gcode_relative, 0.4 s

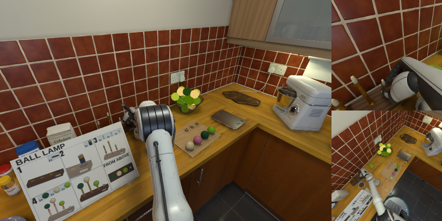R 860 -257 994, 55 48 -68, 66 -75 0, 0, tips 21 52 176, 23 79 178, 9 64 90, -14 61 79, -31 59 72. Base. Head -42 32. Camera 9 95 1631, 63 -57 -53, -67 -74 0

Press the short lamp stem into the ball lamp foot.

G91 G1 X0.1 Y-0.2 Z-4.1 A0.0 B0.0 C0.0 S0.5
M100 (thumb) 0.6 1.0 -1.1
M100 (index) 0.5 -1.8 -1.1
